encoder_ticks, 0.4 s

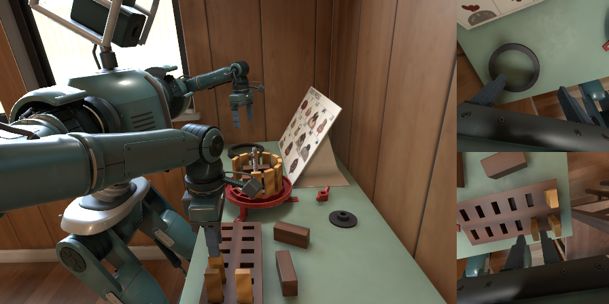R joints 112 60 -118 133 -88 76 -119, 328 -218 123, 0 0 -100, 16 -99 0, 26. L joints 116 110 -103 128 -90 103 -2, 258 450 169, 1 -1 -100, -35 -94 1, 91. Torso joints 330. Base. Camera 487 -607 480, -26 89 -38, 97 24 -10
3324,2727,705,3564,1051,2913,699,26,3362,3298,877,3501,1030,3223,2031,91,330,0,0,2048

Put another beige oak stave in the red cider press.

3322,2738,702,3562,1046,2914,693,26,3362,3298,877,3501,1029,3223,2031,91,331,0,0,2048
